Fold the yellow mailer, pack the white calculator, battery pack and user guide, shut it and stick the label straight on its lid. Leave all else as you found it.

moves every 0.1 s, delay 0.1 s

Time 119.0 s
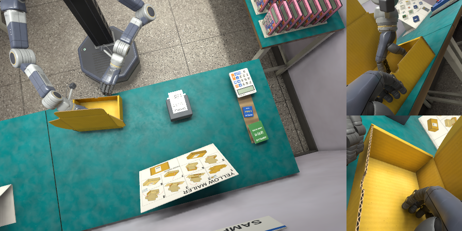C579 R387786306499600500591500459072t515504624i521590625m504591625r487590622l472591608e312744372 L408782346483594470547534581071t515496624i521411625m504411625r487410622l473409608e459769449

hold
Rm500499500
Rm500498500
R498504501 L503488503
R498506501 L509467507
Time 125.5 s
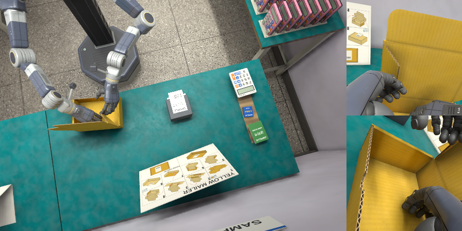C579 R388786306500600499591500459070t515505625i521589625m504589625r487590622l472591608e312744372 L408752315434569469464507593070t515496624i521411625m504411625r488411622l472409608e461748422

L502502519505510491500
Rt500501500 L501501509
Rt501500500
Rt501500500 L500501499500501500500
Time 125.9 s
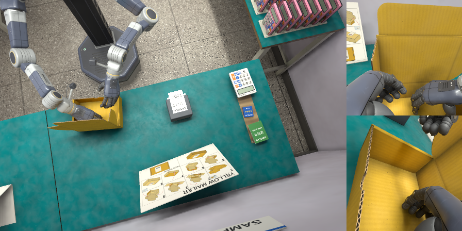C579 R388786306500600499591500459070t515505624i521589625m504589625r487590622l472591608e312744372 L409753322439576480475505597071t515496624i521411625m504411625r488411622l472409608e465746424

Rt501500500 L500500499
Rt500500501
R497510502t500500501
R496493503t500499500m499508502
R495470504t500499499e494487494
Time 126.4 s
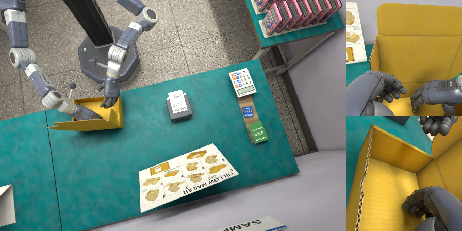C579 R387786306499600499591501459070t515505625i521589625m504591625r487590622l472591608e312744372 L409753322438576480476505597071t515496624i521411625m504411625r488411622l472409608e465746424

R492451507502503499500m500501500e487482492
R485447512503507498500m501494499 L499498503500500499500
R479458513504512497500 L500500503500505496500
R476470512505516496500m500495499 L500504501501512492500
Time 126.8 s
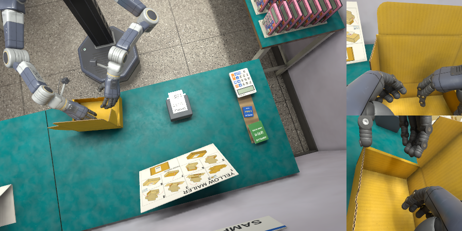C579 R384770309500600502589501455073t515504624i521589625m504594626r487590622l472591608e306739370 L410753322439577480476505597071t515496624i521411625m504411625r488411622l472409608e465746424

R476480510507517495500 L501506499501515489500
R477486509507516494500 L501506500501515489500
R478490509508516493500 L500507501501515489500
R479491508508515492500 L499507501500516488500
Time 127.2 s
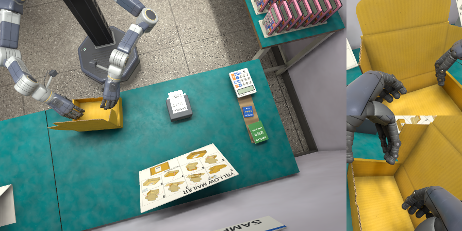C579 R374760314509599510576499435070t515504624i521589625m504589625r487590622l472591608e296741372 L410756322447585493496506600071t515496624i521411625m504411625r488411622l472409608e464742421

R480493507508515492500 L498508500500515488500e494486486
R481495507508515492500 L498509499500515488500
R481496507508515491500e484511511 L497510499500515488500
R482497506507515491500 L495510498499514488500
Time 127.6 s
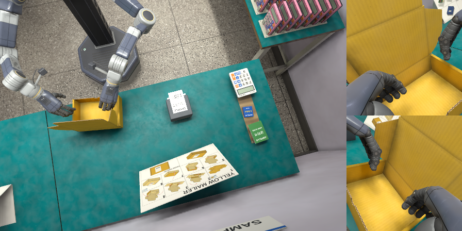C579 R366756317525595518558500419070t515504624i521589625m504589625r487590622l472591608e288746376 L410760322463593504521504598071t515496624i521411625m504411625r488411622l472409608e462736416

R484497505505515491500 L493509496497513487500
R486497504504515490500 L492510495496513486500
R488497502503515490500 L492512494496513486500
R489497501501516491500 L492514493495513487500
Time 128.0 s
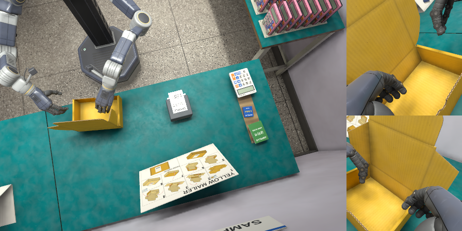C579 R359755319543589517538500407070t515504624i521589625m504589625r487590622l472591608e283753382 L408765321483598507541500591071t515496624i521411625m504411625r488411622l472409608e458733410

R491497500500516491500 L493521490495513490500
R492498500500516491500 L495529489496514493500
R493499499500516491500 L498536488498512496500e482509491
R494499498499516491500 L500539489499508499500e482511493
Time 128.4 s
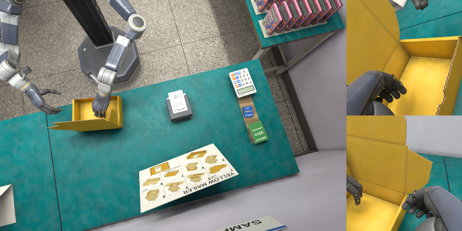C579 R356754318558581506514497401070t515504624i521589625m504589625r487590622l472591608e281761389 L406774316500600502559498581071t515496624i521411625m504411625r488411622l472409608e451734406

R495499497499517491500 L501530494499504500500e487511496
R495498498499517491500 L501516499e494506498
R495498498499516491500 L501507501
R495499496499516492500 L501508502
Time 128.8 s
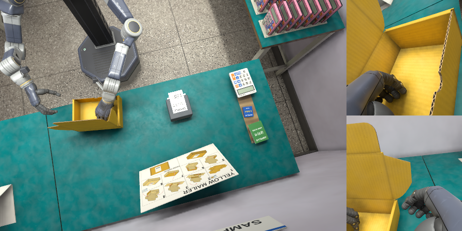C579 R353753316568572489488496401070t515504624i521589625m504589625r487590622l472591608e283768395 L406786312501600501565499576070t515496624i521411625m504411625r488411622l472409608e447737404

R497500494499517492500 L501511502
R497500493498517491500 L501513502502500499500m500499501
R497501491498516491500e509509507 L502514502t500499500m500498501
R498500489499516492500
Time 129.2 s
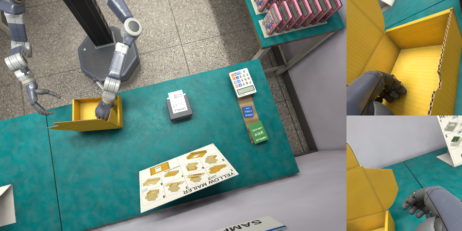C579 R351752313572562469462497407070t515504624i521589625m504589625r487590622l472591608e288773400 L406786312500600499565500576070t515497624i521411625m504412625r488411622l472409608e446738404

R499500481499514493500 Lt500498500
R501500470499511494500 L502514503m500497501
R505500461500507497500 Lm500496502
R508500457500502499500e505480474 Lt499497501
